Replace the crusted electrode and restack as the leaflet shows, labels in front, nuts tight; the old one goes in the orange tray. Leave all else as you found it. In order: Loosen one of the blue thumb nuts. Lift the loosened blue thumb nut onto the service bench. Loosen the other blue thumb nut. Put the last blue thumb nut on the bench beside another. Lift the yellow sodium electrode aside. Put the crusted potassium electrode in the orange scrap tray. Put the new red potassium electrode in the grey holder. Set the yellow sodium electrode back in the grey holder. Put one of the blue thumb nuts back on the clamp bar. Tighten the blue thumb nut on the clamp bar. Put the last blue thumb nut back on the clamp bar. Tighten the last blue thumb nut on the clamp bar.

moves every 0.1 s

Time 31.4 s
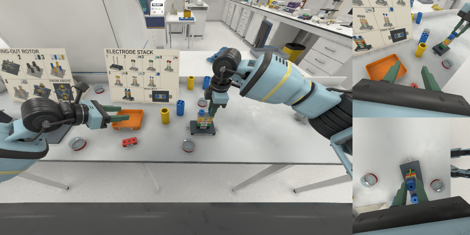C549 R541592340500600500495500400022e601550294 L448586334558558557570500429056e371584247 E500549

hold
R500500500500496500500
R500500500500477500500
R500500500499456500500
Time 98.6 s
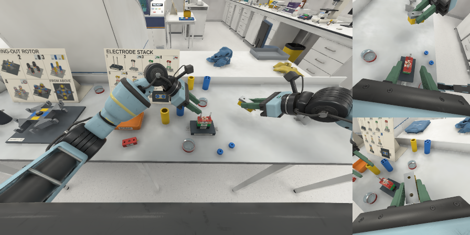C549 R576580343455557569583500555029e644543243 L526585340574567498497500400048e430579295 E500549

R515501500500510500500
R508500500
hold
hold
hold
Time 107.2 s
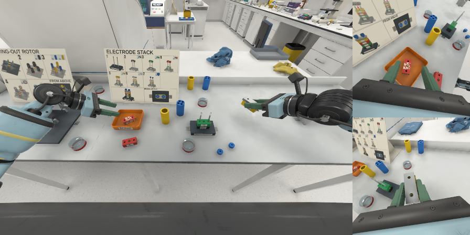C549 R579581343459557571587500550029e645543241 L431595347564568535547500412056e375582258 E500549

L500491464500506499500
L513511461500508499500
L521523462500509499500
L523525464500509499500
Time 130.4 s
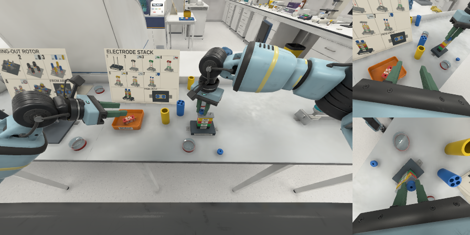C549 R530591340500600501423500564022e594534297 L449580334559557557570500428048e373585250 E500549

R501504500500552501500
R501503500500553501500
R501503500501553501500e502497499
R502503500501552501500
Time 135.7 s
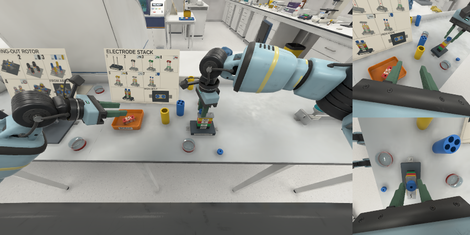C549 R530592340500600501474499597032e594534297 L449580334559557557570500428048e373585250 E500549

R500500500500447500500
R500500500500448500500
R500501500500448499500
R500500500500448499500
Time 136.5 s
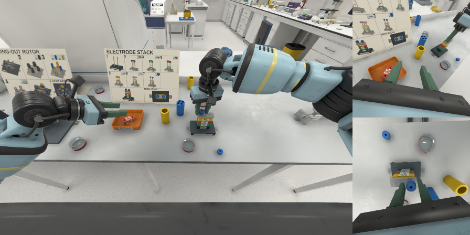C549 R530592340499600501403500474032e595536297 L449581334559557557570500428048e373585250 E500549

R500500500500466499500
R500500500500481499500
R500500500500494500500
hold
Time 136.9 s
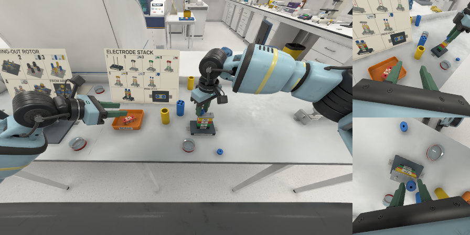C549 R530592340500600501417500445032e595536297 L449581334559557557570500428048e373585250 E500549

R500500500500500500468
hold
hold
hold
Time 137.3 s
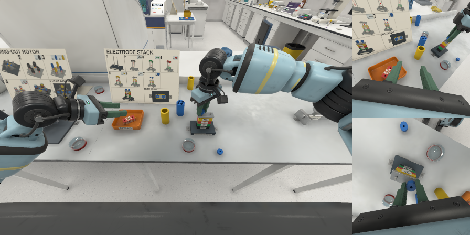C549 R530592340500600501417500444022e595536297 L449581334559557557570500428048e373585250 E500549

R500500500500504500500
R500500500500523500500
R500500500500544501500
R500500500500553501500
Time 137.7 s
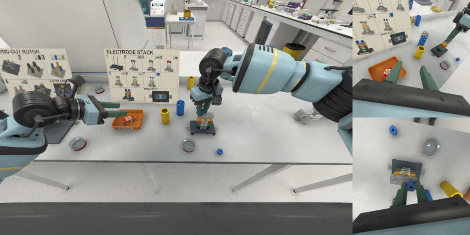C549 R530592340500600501403500475022e595536297 L449581334559557557570500428048e373585250 E500549

R500500500500555501500e500496500
R500500500500555501500
R500500500500555501500
R500500500500555501500
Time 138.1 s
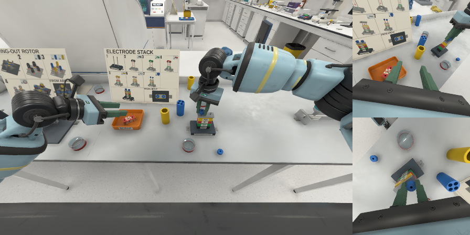C549 R530592340501600501416500554022e594535297 L449580334559557557570500428048e373585250 E500549

R500500500501556502500
R500500500501556502500e502496499
R500500500501555501500
R500500500501555501500
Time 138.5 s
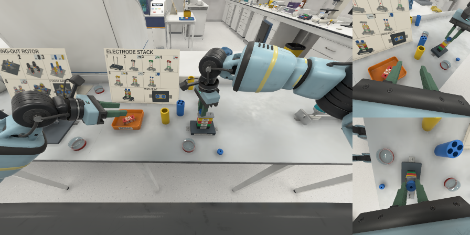C549 R530592340500600500484500599022e594534297 L449580334559557557570500428048e373585250 E500549

R500500500501555501500
R501500500501555501500
R501500500501555501500e501495499
R501500500501555501500
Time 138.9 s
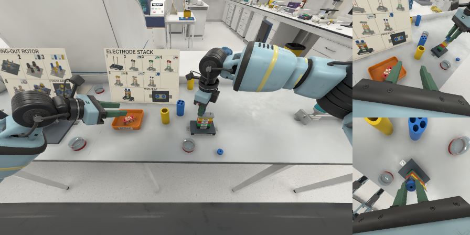C549 R530592340500600500562500578022e594533297 L449580334559557557570500428048e373585250 E500549

R500500500501555501500
R501500500501556501500
R501500500501556500500e500494499
R501500500500555500500
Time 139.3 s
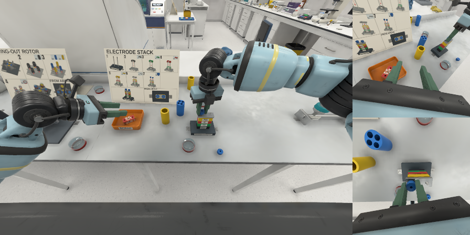C549 R530592340500600501600500506022e594531297 L449581334559557557570500428048e373585250 E500549

R501500500500555501500
R501500500500555501500
R500499500500555501500
R500499500501555501500e500493499
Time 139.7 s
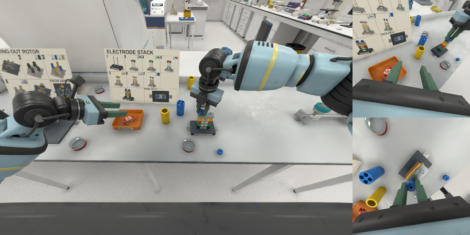C549 R530592340500600500572500431022e594530297 L449581334559557557570500428048e373585250 E500549

R500499500501556501500
R501499500501556501500
R501499500501552501500
R501499500501538501500
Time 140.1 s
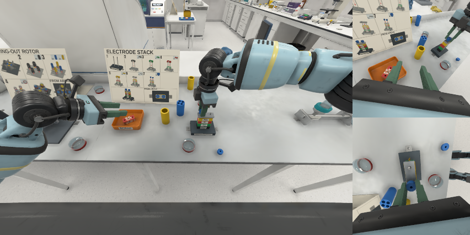C549 R530592340500600500499500400022e593528296 L449581334559557557570500428048e373585250 E500549

R500499500501523501500
R500499500501511500500
hold
hold
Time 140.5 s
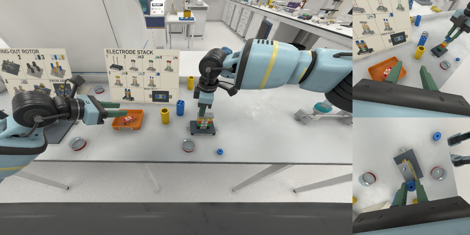C549 R530592340500600501478500403022e593528296 L449580334559557557570500428048e373585250 E500549

R501499500501500500510
hold
hold
R500501500500500500500
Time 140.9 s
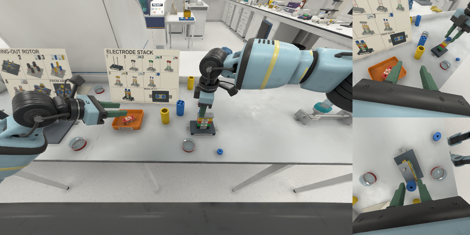C549 R530592340500600501477501403032e593528296 L449580334559557557570500428048e373585250 E500549

R500501500500499500500
R499501500500493500500
R499500501500484500500e499498500
R499500501500469500500
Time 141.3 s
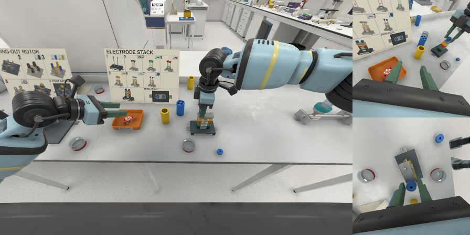C549 R530592340500600501489501401032e593527296 L449580334559557557570500428048e373585250 E500549

R499500500500456500500
R500500500500449499500
R500500500500448499500
R500500500500447499500
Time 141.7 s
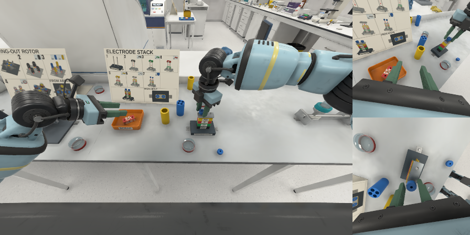C549 R530592340500600501557501418032e593529297 L449580334559557557570500428048e373585250 E500549

R500500500500447500500
R500500500500448500500e501502500
R500501500500448499500
R500500500500448499500
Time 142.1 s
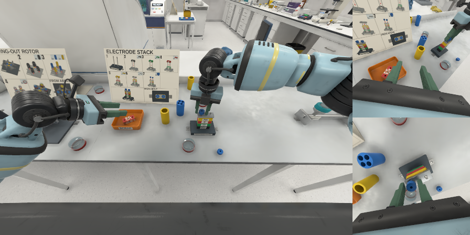C549 R530592340500600501599500483032e594531297 L449580334559557557570500428048e373585250 E500549

R500500500500448500500
R500500500500448500500
R500500500500448499500e500501500
R500500500500448499500
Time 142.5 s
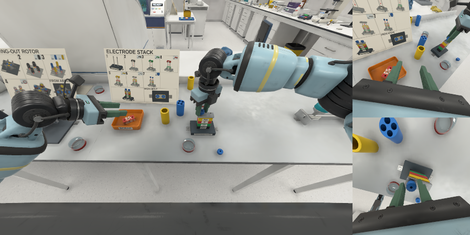C549 R530592340500600501581500558032e594532297 L449580334559557557570500428048e373585250 E500549

R500500500500448500500
R500501500500448500500
R500500500500447500500
R500500500500447499500e499499500
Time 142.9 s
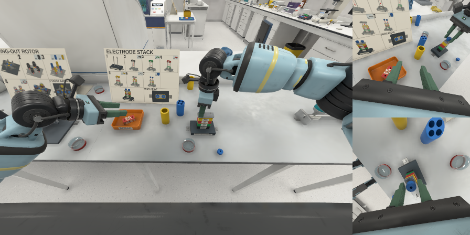C549 R530592340499600501516499599032e594534297 L449580334559557557570500428048e373585250 E500549

R500500500500448499500
R499499500500448500500
R500501500500448500500
R500500500500448499500
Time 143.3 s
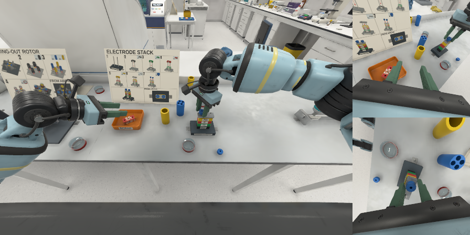C549 R530592340499600501442499581032e594535297 L449581334559557557570500428048e373585250 E500549

R500500500500447499500
R500500500500448499500
R500500500500448499500e500499500
R500500500500448500500
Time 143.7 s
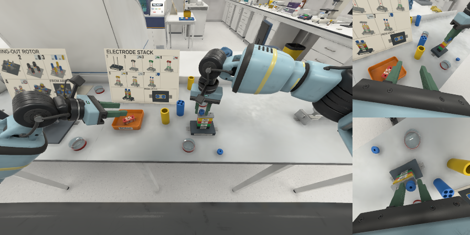C549 R530592340500600501401500515032e594536297 L449581334559557557570500428048e373585250 E500549

R500499500500449500500
R500500500500456499500
R500500500500466499500
R500500500500480500500
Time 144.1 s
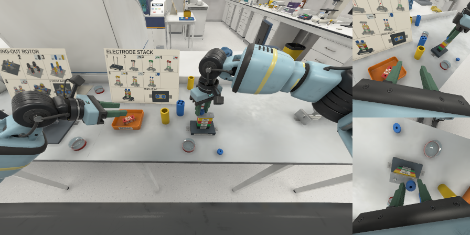C549 R530592340500600501412500452032e594536297 L449580334559557557570500428048e373585250 E500549

hold
hold
R500500500500500500468
hold
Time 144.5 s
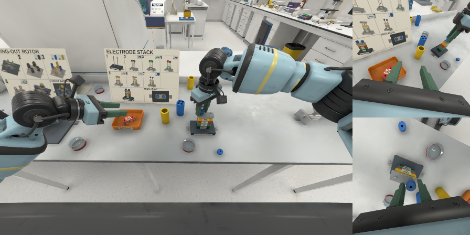C549 R530592340499600501415500447028e595537297 L449580334559557557570500428048e373585250 E500549

hold
hold
R499500500500504500500
R500500500500523500500
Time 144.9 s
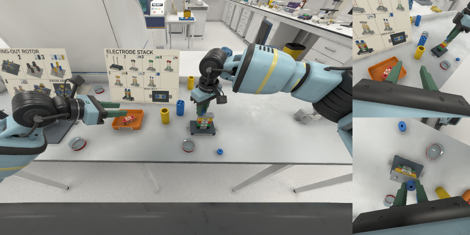C549 R530592340499600501414500449022e594537297 L449580334559557557570500428048e373585250 E500549

R500500500500544500500e499496500
R499500500500553501500
R499500500500554501500
R499500500500555501500
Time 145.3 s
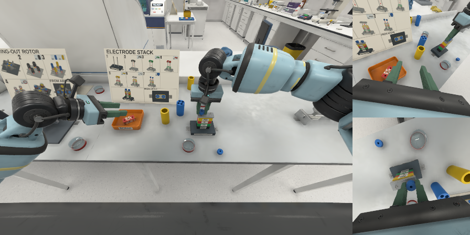C549 R530592340500600501402500519022e594536297 L449580334559557557570500428048e373585250 E500549

R499500500500555501500e501497499
R499500500500555502500
R499500500501555502500
R499500500501554502500
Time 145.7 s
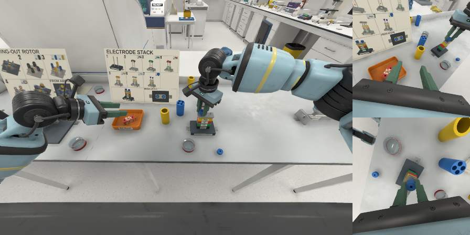C549 R530592340501600500447500585022e594535297 L449581334559557557570500428048e373585250 E500549

R499500500501555501500e501496499
R499500500501555501500
R499500500501554501500
R499500501501554501500
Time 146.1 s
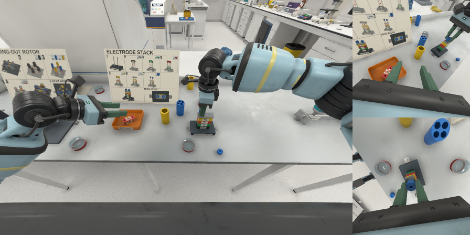C549 R530592340500600500526500596022e594534297 L449581334559557557570500428048e373585250 E500549

R499500501502555501500e502496499
R499500501502555501500
R499500501501555501500
R499500501501555501500e500494499
